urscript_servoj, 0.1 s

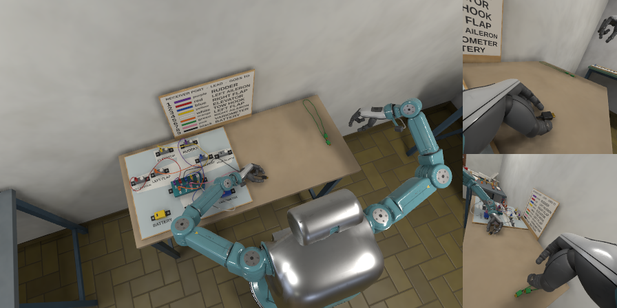R joints 101 81 -63 89 124 -81 -23, 474 -389 242, -4 31 -95, 75 64 18, 15, tips 15 26 124, 15 68 126, 7 44 74. L joints 82 48 -95 103 125 -21 8, 471 35 13, -40 -72 -57, -87 49 0, 15, tips 15 -26 124, 15 -67 125, 6 -44 75. Torso joints 231. Base. Camera 23 322 1356, 41 -12 -90, -33 -95 -2
servoj([1.7598, 1.4123, -1.1022, 1.5602, 2.1711, -1.4055, -0.3954]) # right
rq_move(216) # right
set_thumb([0.015, 0.026, 0.124]) # right
set_index([0.015, 0.068, 0.126]) # right
set_middle([0.007, 0.044, 0.074]) # right
servoj([1.4289, 0.8381, -1.6504, 1.8060, 2.1788, -0.3669, 0.1453]) # left
rq_move(216) # left
set_thumb([0.015, -0.026, 0.124]) # left
set_index([0.015, -0.067, 0.125]) # left
set_middle([0.006, -0.044, 0.075]) # left
set_torso([0.231])
set_base([0.000, 0.000, 0.0000])

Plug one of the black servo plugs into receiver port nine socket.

servoj([1.7592, 1.4099, -1.1027, 1.5563, 2.1708, -1.4061, -0.3969]) # right
rq_move(215) # right
set_thumb([0.015, 0.025, 0.125]) # right
servoj([1.4124, 0.8294, -1.6465, 1.7945, 2.1773, -0.3650, 0.1351]) # left
rq_move(215) # left
set_thumb([0.015, -0.025, 0.124]) # left
set_index([0.015, -0.068, 0.125]) # left
set_middle([0.006, -0.043, 0.075]) # left
